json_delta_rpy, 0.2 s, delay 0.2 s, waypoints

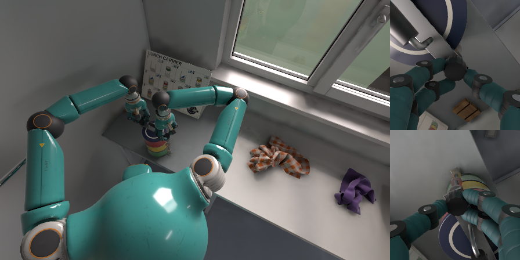R 320 -186 209, -1 0 -100, -21 98 0, 15, tips 0 -16 145, 12 17 149, -12 15 146. L 447 -97 210, -1 -1 -100, 13 99 -2, 13, tips 0 18 147, 12 -18 152, -12 -7 146. Base. Camera -151 -88 997, 47 -24 -85, -41 -91 4

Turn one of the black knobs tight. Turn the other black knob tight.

{"right": {"position": {"x": 1.5, "y": 1.9, "z": 1.1}, "rotation": {"roll": 0.1, "pitch": -0.4, "yaw": 0.2}, "grip": 0.01, "thumb": {"thumb_x": 0.0, "thumb_y": 19.7, "thumb_z": -9.3}, "index": {"index_x": 0.0, "index_y": -12.9, "index_z": -4.0}, "middle": {"middle_x": 0.0, "middle_y": -10.2, "middle_z": -3.8}}, "left": {"position": {"x": -2.6, "y": -0.8, "z": -1.2}, "rotation": {"roll": 0.3, "pitch": 0.1, "yaw": 0.4}, "grip": 0.16, "thumb": {"thumb_x": 0.0, "thumb_y": 3.4, "thumb_z": -0.2}, "index": {"index_x": 0.0, "index_y": -6.1, "index_z": -0.2}, "middle": {"middle_x": 0.0, "middle_y": -5.2, "middle_z": 0.1}}, "base": {"forward": 0.0, "left": -0.2, "turn_left": 0.1}}
